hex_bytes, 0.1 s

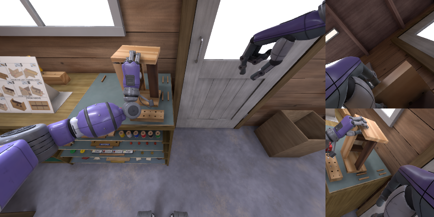R 246 165 278, 0 100 0, -57 0 82, 7, tips 15 31 125, 15 62 125, 6 44 75, -10 40 66. L -107 211 467, 2 -13 99, -4 99 13, 12, tips 13 -33 124, 22 -60 125, 4 -60 125, -11 -43 56. Base. Head 1 49. Camera 501, 0 75 66, 100 0 0

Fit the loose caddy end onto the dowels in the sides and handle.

800800800800800800EE28008008008008008008008008008008008008008048047EF8017FEFFF7F586B84B8007D780E7FD7CC823800800800800800800800800
